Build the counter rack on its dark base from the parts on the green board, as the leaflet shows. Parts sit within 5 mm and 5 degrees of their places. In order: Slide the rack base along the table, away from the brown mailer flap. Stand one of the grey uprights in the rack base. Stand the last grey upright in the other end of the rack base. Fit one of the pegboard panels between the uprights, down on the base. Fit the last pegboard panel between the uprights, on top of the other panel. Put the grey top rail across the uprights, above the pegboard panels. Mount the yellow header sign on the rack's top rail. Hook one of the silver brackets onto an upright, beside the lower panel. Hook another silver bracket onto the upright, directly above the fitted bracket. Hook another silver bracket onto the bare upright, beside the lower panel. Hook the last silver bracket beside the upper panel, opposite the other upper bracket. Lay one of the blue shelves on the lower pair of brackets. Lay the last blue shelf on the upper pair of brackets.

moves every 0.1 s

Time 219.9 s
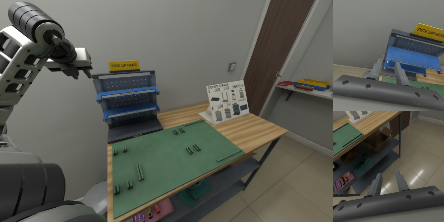C530 R631598247512567573599500484035e604516154 L416523363471563572593500537035e390541297 E535530

hold
hold
hold
hold
hold
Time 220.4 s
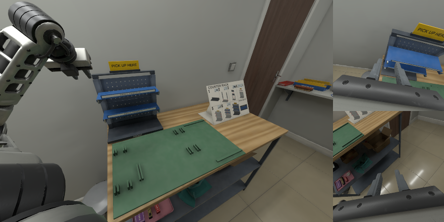C530 R631598247512567573599500484035e604516154 L416523363471563572593500537035e390541297 E535530

hold
hold
hold
hold
hold
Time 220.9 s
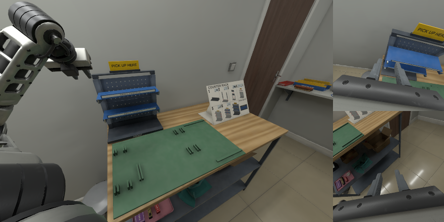C530 R631598247512567573599500484035e604516154 L416523363471563572593500537035e390541297 E535530

done
